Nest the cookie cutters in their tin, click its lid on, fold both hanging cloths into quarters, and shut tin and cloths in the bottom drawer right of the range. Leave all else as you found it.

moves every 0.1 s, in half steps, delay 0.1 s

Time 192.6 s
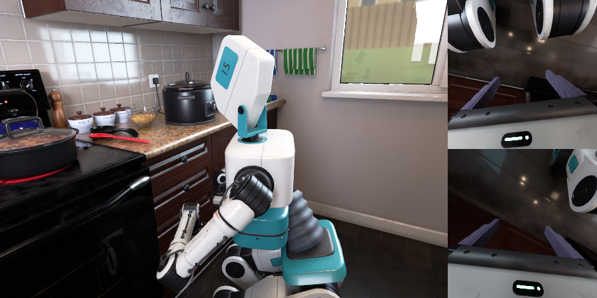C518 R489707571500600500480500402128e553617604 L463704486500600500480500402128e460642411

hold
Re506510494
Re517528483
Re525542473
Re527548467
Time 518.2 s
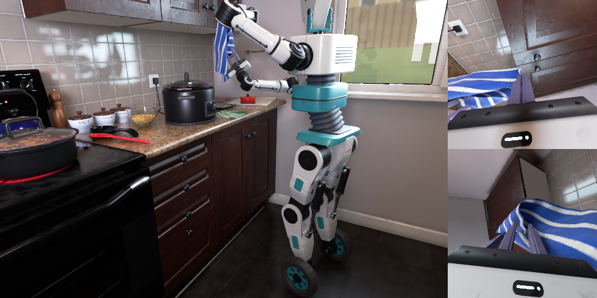C518 R506489687465434566419557515030e599540670 L500446684447491584512401497002e505457559

R500500500500500500490
hold
R500500500500500500492
hold
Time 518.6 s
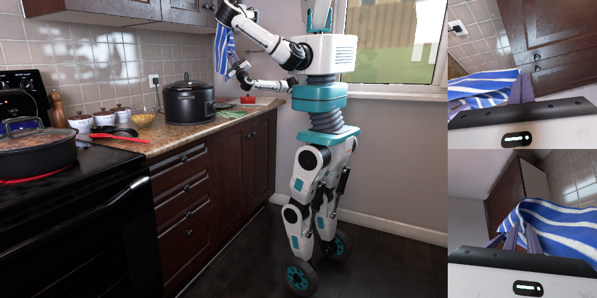C518 R506489687465434566419557515012e599540670 L500446684447491584512401497002e505457559

hold
R500500498500500500494
R500500498500500500494
R500500500500500500495
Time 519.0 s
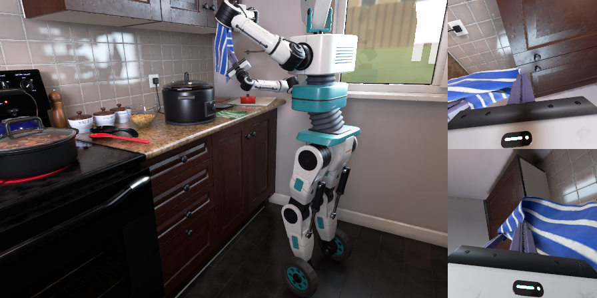C518 R506489687465434566420557515002e599540670 L500446684447491584512401497002e505457559

hold
hold
hold
hold
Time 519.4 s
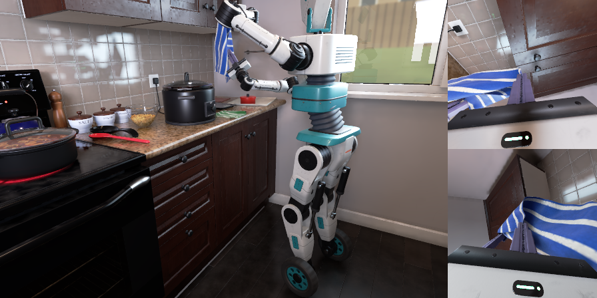C518 R506489687465434566420557515002e599540670 L500446684447491584512401497002e505457559

hold
hold
hold
hold
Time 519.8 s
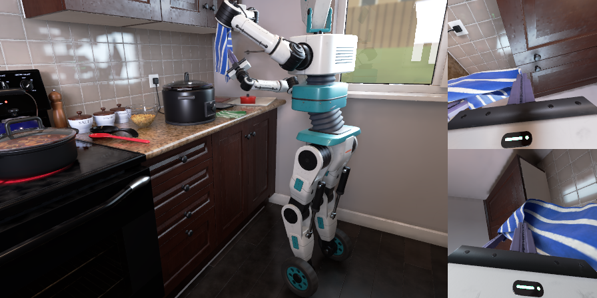C518 R506489687465434566420557515002e599540670 L500446684447491584512401497002e505457559

hold
hold
hold
hold
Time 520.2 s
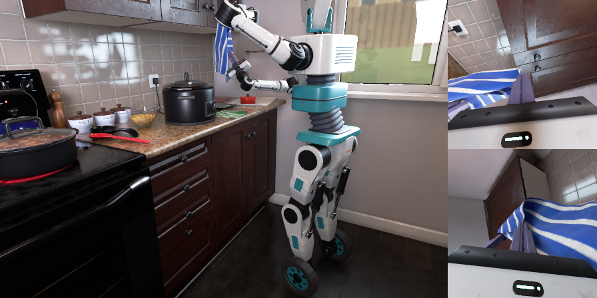C518 R506489687465434566420557515002e599540670 L500446684447491584512401497002e505457559

hold
hold
hold
hold
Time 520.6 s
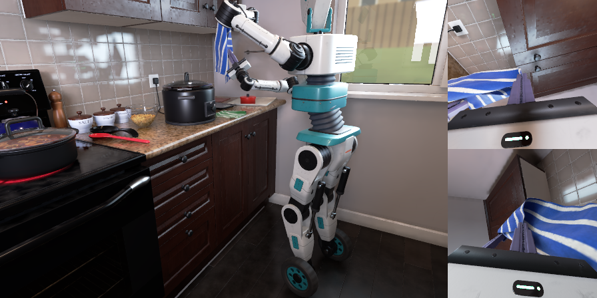C518 R506489687465434566420557515002e599540670 L500446684447491584512401497002e505457559

hold
hold
hold
hold
hold
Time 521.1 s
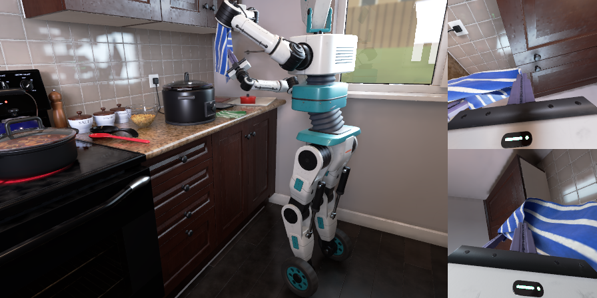C518 R506489687465434566420557515002e599540670 L500446684447491584512401497002e505457559

hold
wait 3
R506502504496498496500 L502500500498500498500
R512502508494496492500 L506502498498498498500
R517504515494494488500 L510504496496496496500
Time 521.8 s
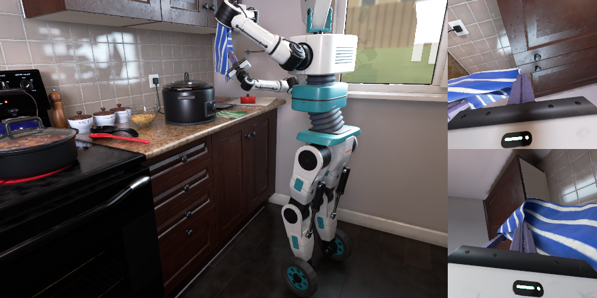C518 R507489687463436567421560513002e601541672 L500446684447492584511401498002e505456559

R521504517493494484500 L510508496494496494500
R525506519491494482500 L510510494494496494500
R527506519489492482500 L512510494494496494500
R527508521489492482500 L514512495494496494500
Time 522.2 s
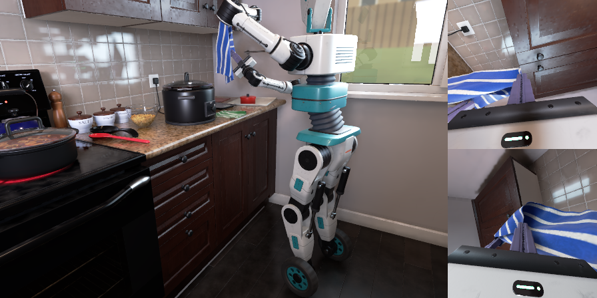C518 R512490691452446569429570505002e610546679 L503448683444498583507400502002e507454560

R527506521489494480500 L512512494494494494500
R525506519489494480500 L512514494494494492500
R525506519489492480500e531502529 L512514494494496492500
R525506519489492482500 L510514494494496494500
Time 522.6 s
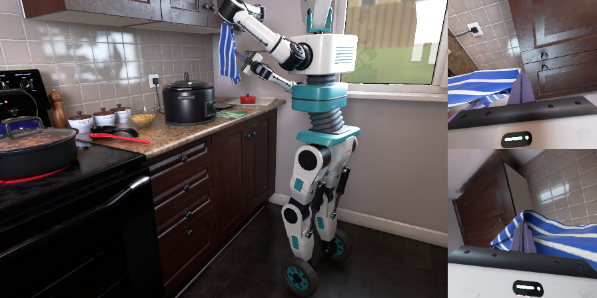C518 R518492695440461570441580494002e618548685 L506451682441505581502400507002e509451562

R525506519489492482500 L510516496494496494500
R525506517489492480500 L512516494494494492500e512484506
R525504517489492480500 L514516495494494492500
R525504517489494480500 L512516494494496494500
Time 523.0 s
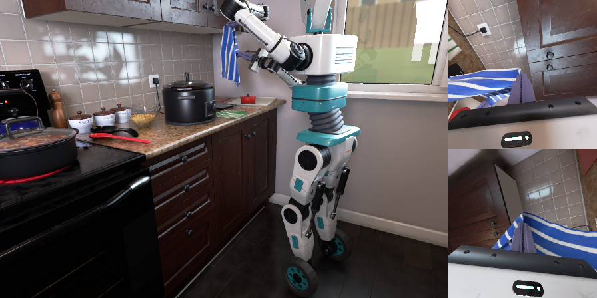C518 R524493699431476568454587484002e624548690 L508454680439511578496401511002e511449564

R523504517489494480500 L510518494494496494500
R521504517489492480500 L510518494494496492500
R523504515489492480500 L512516494494496492500
R523504515489492480500 L512516494494494494500
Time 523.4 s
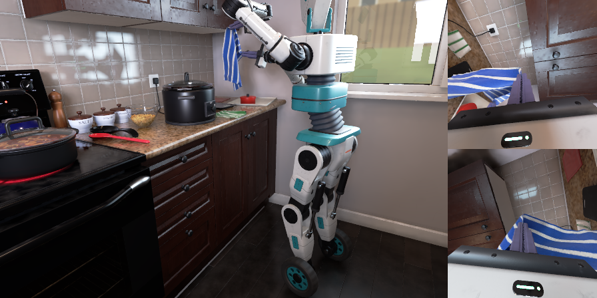C518 R529493703424493565469592474002e627544695 L511458679437518576490402516002e512447565

R521504515491492480500 L512518494494494494500
R522502513491490482500 L512518494494496492500
R522502513493490482500 L512518494494496492500
R522502513493488482500 L512520494494494494500
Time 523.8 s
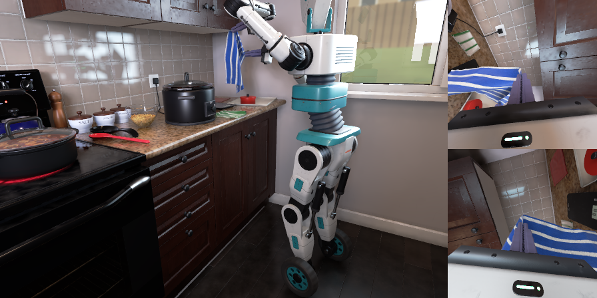C518 R534494706420509559485593466002e630540700 L514462678436525572485403519002e514446568

R522502513493488482500 L512520494494494494500
R520498511495488484500 L512520494494496492500
R518498511497486484500 L512520494492496492500
R518498511497484486500 L510520494492496494500e512490508
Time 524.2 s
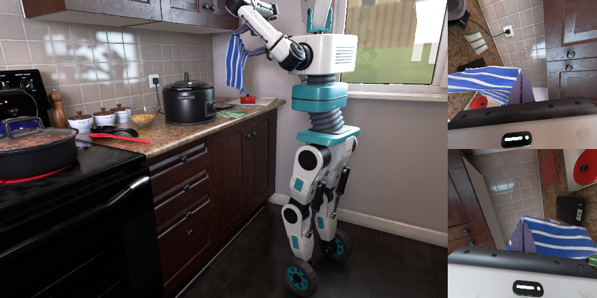C518 R539494708416522550501592461002e634535705 L517467677435531569479405523002e516445571

R520498509497484486500 L512520494494496494500
R518498509499484486500 L512520494494494492500
R516496507499482486500 L512520494494494492500
R516496507500480488500 L512522494494496494500
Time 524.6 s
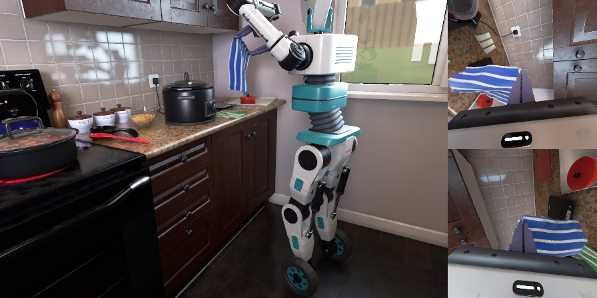C518 R543493710414532539516591461002e640531709 L519471676434538565473408527002e518443573

R516496507500480488500 L512524494494496494500
R514496505500480490500 L512522494494496494500
R514494505502478490500 L510522494492496492500
R514494503502476492500 L512522494492496492500
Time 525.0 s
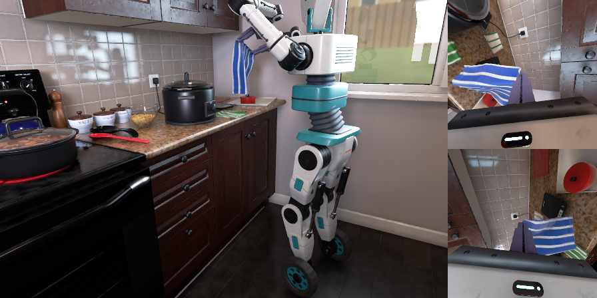C518 R546492711412539525530589465002e644528711 L522476674434544561468410530002e519443576

R512494502502476492500 L512522494494494494500
R512494500504476492500 L512522494494494494500
R512492500504476492500 L512524494494496492500
R510492498504474494500 L512524494494496492500
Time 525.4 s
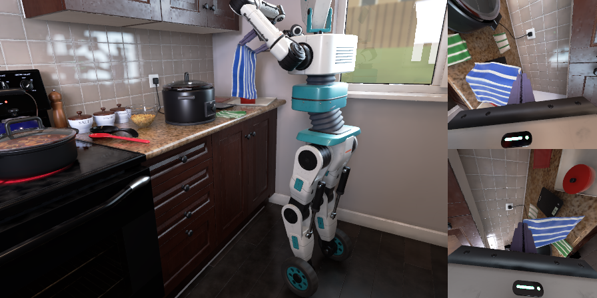C518 R549491711411545509541587474002e647525713 L525481673434550556462414533002e520443579

R508494498504474494500 L512524494494496494500
R508494498504478494500 L510520496494496494500
R508494498504482494500 L508518496494496494500
R506496496502486496500 L506514496496498496500e506496504
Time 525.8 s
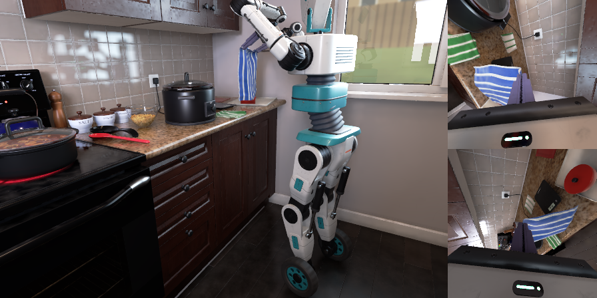C518 R551489711412548496548586484002e647522713 L527486672435555552457417535002e521444581

R504498496502490496500 L506510496498498498500
R502498498500494498500
R500498500500498500500 L500502500
hold
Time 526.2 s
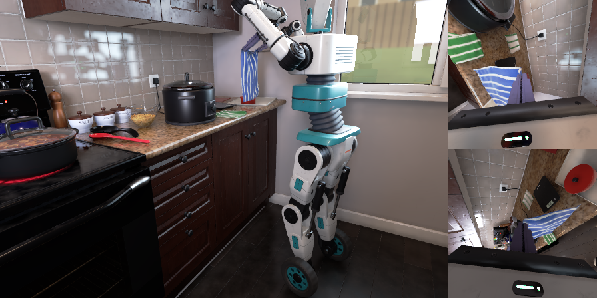C518 R552489710414550489551585489002e646520714 L528488671435557550455418535002e522443582

hold
hold
hold
hold
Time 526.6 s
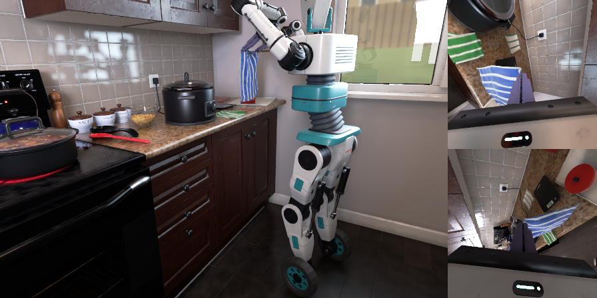C518 R552488710414550489551585489002e646520714 L528488672435557550455418535002e522443582

hold
hold
hold
hold
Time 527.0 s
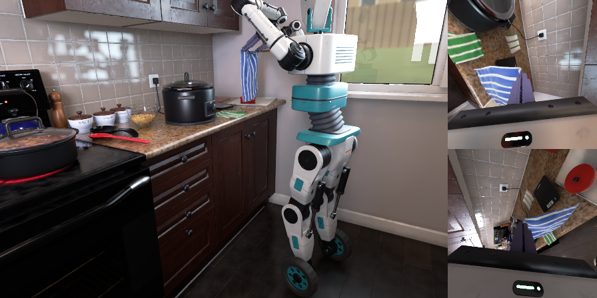C518 R552488710414550489551585489002e646520714 L528488672435557550455418535002e522443582

hold
hold
hold
hold
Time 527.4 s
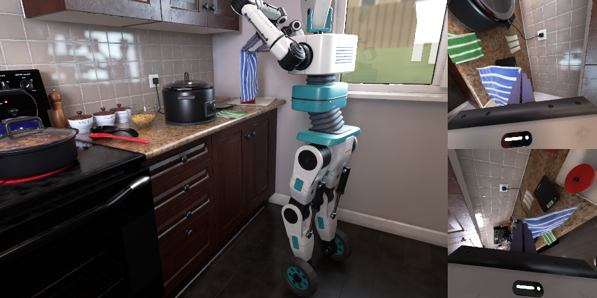C518 R552488710414550489551585489002e646520714 L528488672435557550455418535002e522443582

hold
hold
hold
hold
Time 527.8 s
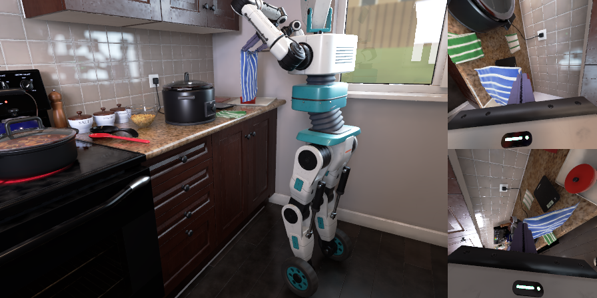C518 R552488710414550489551585489002e646520714 L528488672435557550455418535002e522443582

hold
hold
hold
hold
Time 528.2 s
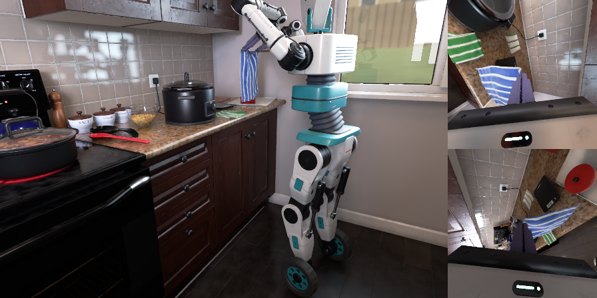C518 R552488710414550489551585489002e646520714 L528488672435557550455418535002e522443582

hold
R500506498 L502504496500500498500
R502514494 L502510494
R506520490 L500516490
R508522488 L500520488
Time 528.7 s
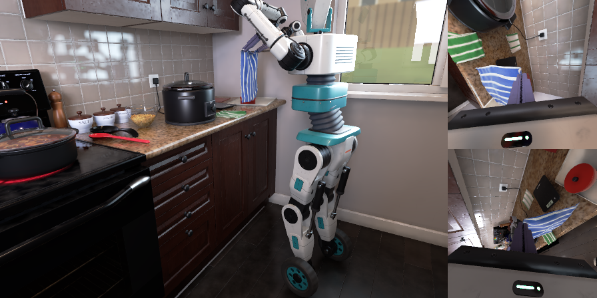C518 R552491709414550489551585489002e648523713 L528490671436558550454418535002e521443581

R509524484 L503522486
R509528482 L505522484500498500500
R511528482 L505522482
R511528484 L505524484498498500500
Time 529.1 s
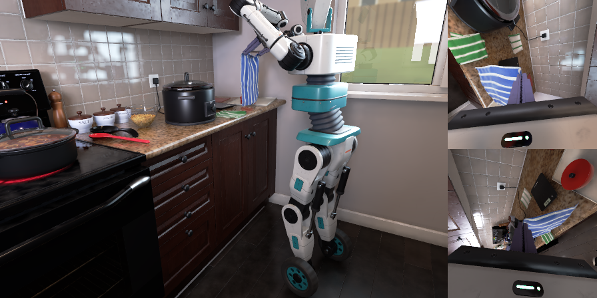C518 R554495706414550489551585489002e650526713 L529494668435557550454418535002e520444581

R509528486 L503524486
R506528488 L500524488
R502526490 L496524492
R496526496 L492526498
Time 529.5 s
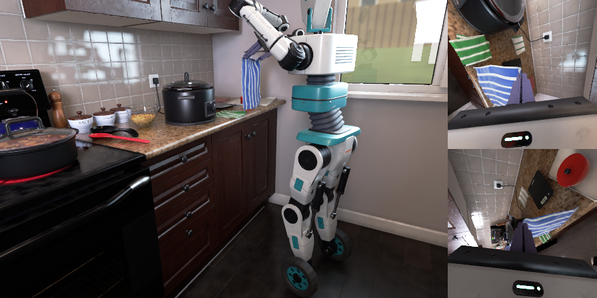C518 R556502703414550489551585489002e655532710 L529500664435558549454418535002e519445581

R488528504 L488526504
R484528509 L484526509
R482526511 L482526511e494510504
R482524511 L481524513e494510504
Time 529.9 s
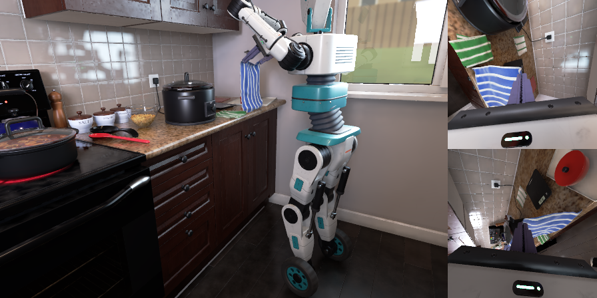C518 R553508704414550489551585489002e655536709 L526506666435558549454418535002e517448583

R482524511 L481522513e492512506
R479524513 L479524513
R479524515 L477524513
R479522513 L479522513
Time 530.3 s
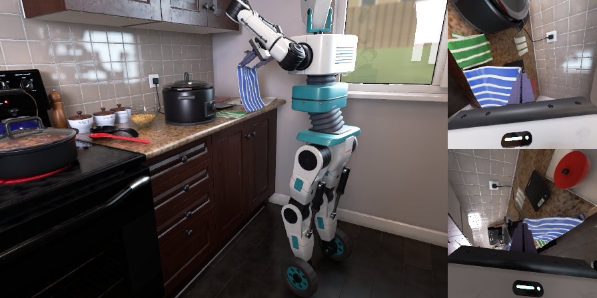C518 R549514707414550489551585489002e654538707 L522511669435558549454418535002e515451584

R479522513 L480524511
R479524513 L480524511
R479524513 L479522513
R479524513 L479522513
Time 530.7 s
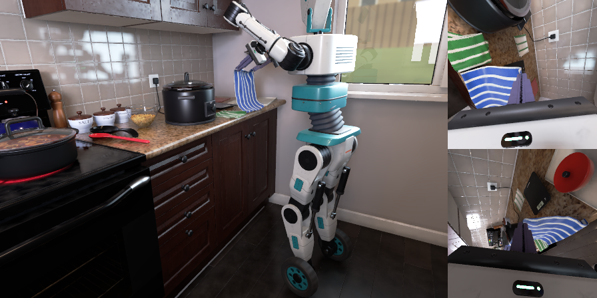C518 R544519710414550489551585489002e652540706 L517516671435558549454418535002e512455586

R479524513 L479524513
R479522513 L479524513
R482520511 L482520511
R484518509 L486518509
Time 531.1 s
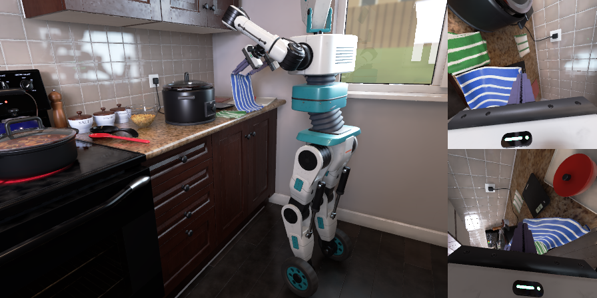C518 R540524713414550489551585489002e651541705 L513521674435558549454418535002e511457587

R488514508 L490514508
R492508506 L492508506e500500502
L496504502
R500500502
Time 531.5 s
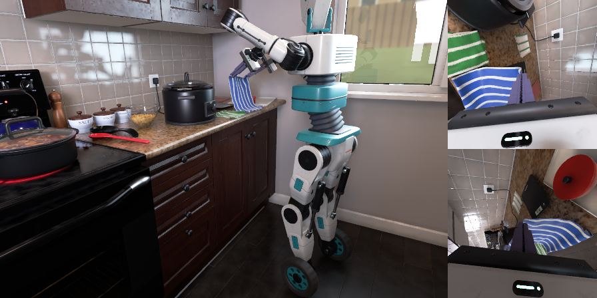C518 R537527714414550489551585489002e650542705 L510524676435558549454418535002e510459588

hold
hold
hold
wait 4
R498500502 L496500504
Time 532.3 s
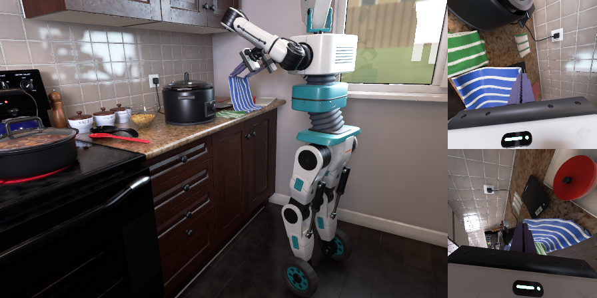C518 R537527715414550489551585489002e650542705 L510524676435558549454418535002e510459588

R494502506 L492502508502498500500
R488502512 L488504512
R485502515 L483506513
R483504515 L481504513
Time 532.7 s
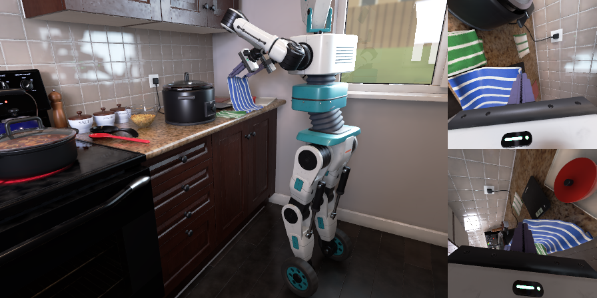C518 R535527717414550489551585489002e648541705 L507525678434557549454418534002e510460589

R481506515 L481504513
R481504517 L481504513
R481504519 L479504515
R481504519 L479506515
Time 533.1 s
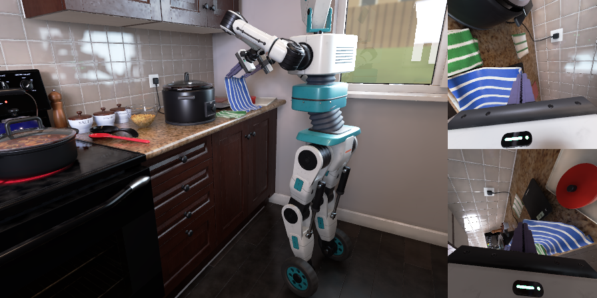C518 R531528721414550489551585489002e644539705 L503526682434557549454418534002e509462589

R481502517 L481506515
R481502517 L481504515
R483504517 L481504515
R483504515 L483504513e502500502
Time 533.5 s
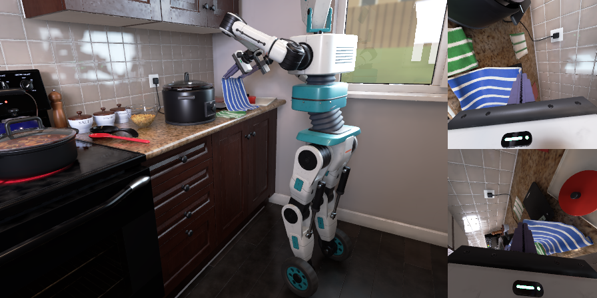C518 R527529725414550489551585489002e640537705 L499527685434557549454418534002e508464590

R485504513 L488502512
R490502512 L490500508
R494500508 L494502506
R496500504
